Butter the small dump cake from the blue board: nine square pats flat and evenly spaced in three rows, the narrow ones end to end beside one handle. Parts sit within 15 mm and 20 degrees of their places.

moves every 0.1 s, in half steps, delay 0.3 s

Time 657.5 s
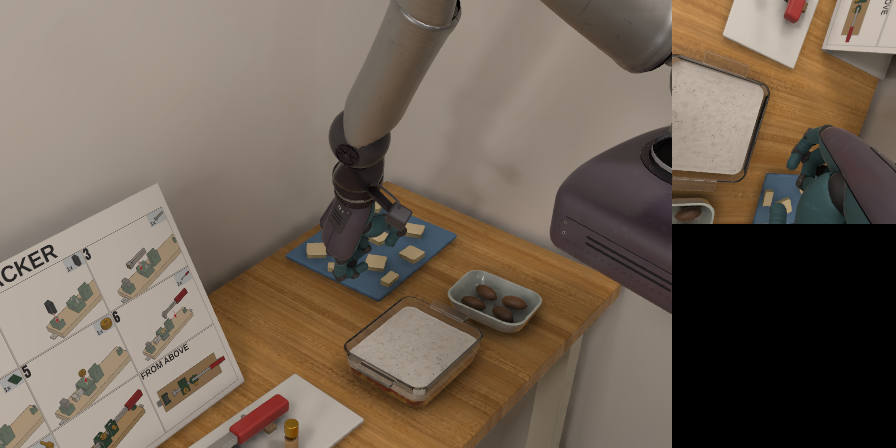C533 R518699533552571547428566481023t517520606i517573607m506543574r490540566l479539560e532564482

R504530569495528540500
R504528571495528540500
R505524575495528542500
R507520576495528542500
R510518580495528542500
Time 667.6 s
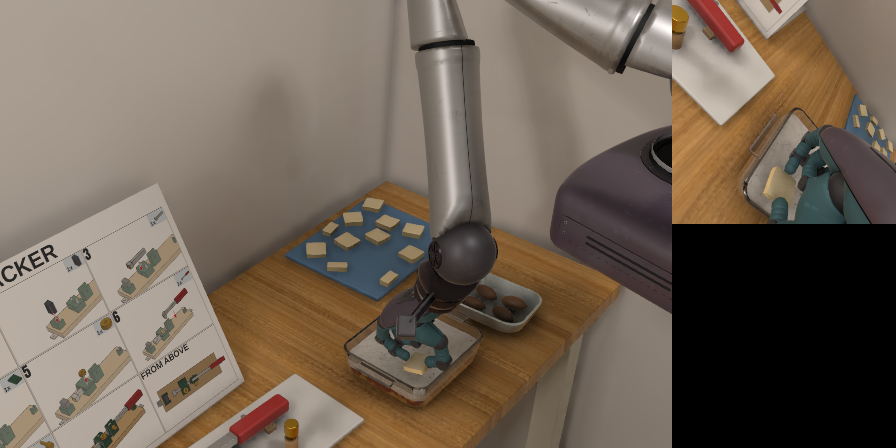C533 R531718498532595502424524560015t517525606i517567608m506544568r490541561l479540555e530587529

R501508504
R501518506
R501522506502500502500
R502520502
R502514500
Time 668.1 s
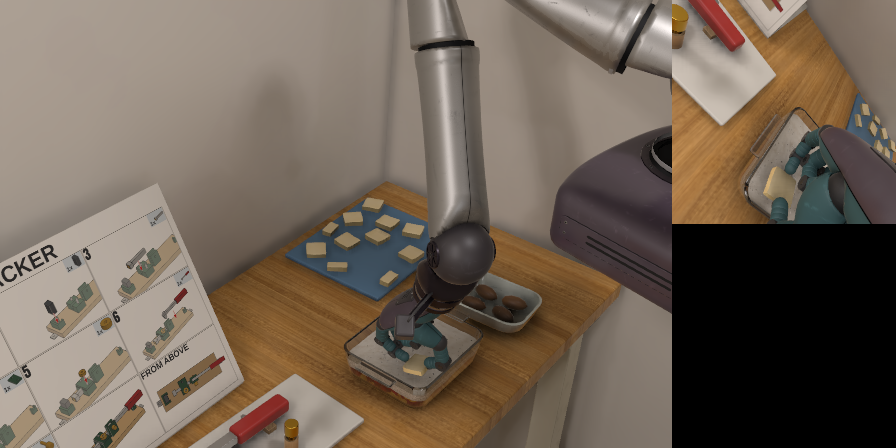C533 R531719498532595501424525560015t517525606i517567608m506544568r490541561l479540555e530588529

hold
R504504499i500499500
R502502500t500499500i500501500
Rt500496501i500503500
Rt500495501i500504500
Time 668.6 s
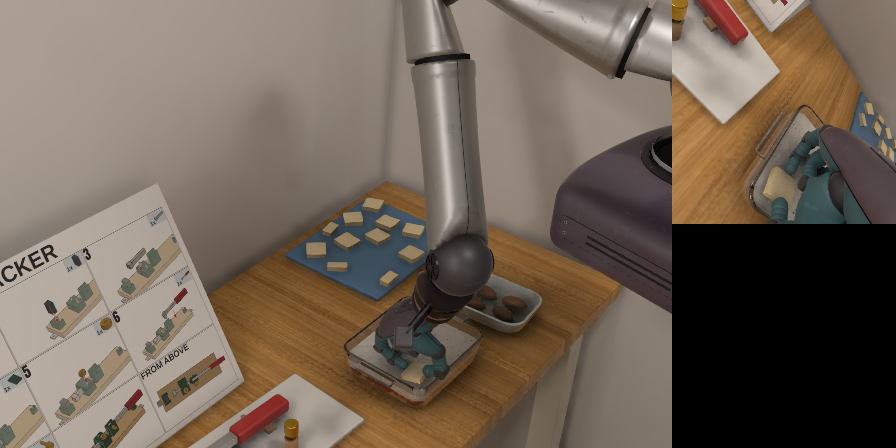C533 R531723499532595502424524560015t517525606i517567608m506544568r490541561l479540555e529592529

Rt500498500i500504500m500500502r500500502l500500501
Rm500500504l500500502
Rm500500504
Rm500500503r500500502l500500502
R504492499m500500502r500500502
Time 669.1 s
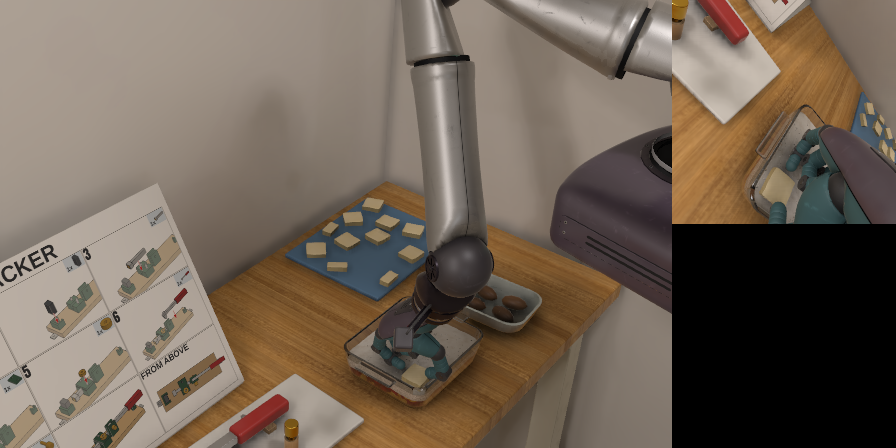C533 R531723499532595502424524560021t517521607i517571608m506543569r490541562l479540556e529592528

R504478501r500500502
R499458513498504502500l500499501
R489440533499510506500
R476440563499518513500e545432545
R465460590498526519500r500500501e554454564
